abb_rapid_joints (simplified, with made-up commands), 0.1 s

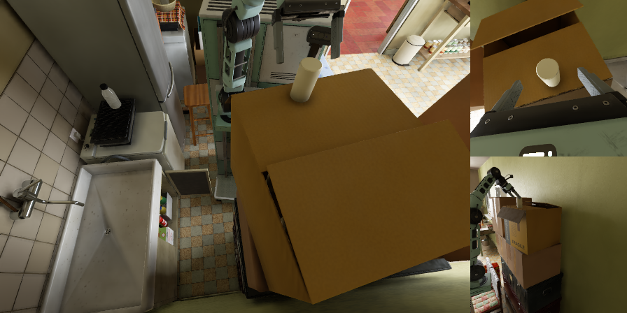R joints -13 0 23 43 -16 94 -165, 573 61 1903, 69 17 -71, 24 -97 0, 110. Torso joints 987. Camera 990 -63 2175, -50 -2 -87, -8 100 2
MoveAbsJ [-13.4,0.4,22.7,43.0,-15.6,93.6,-165.1], v10, fine, tool0;
g_MoveTo 110.0;
Set_torso [987.2];

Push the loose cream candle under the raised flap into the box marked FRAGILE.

MoveAbsJ [-12.3,-0.2,21.7,48.7,-13.9,88.2,-165.1], v300, fine, tool0;
g_MoveTo 70.0;
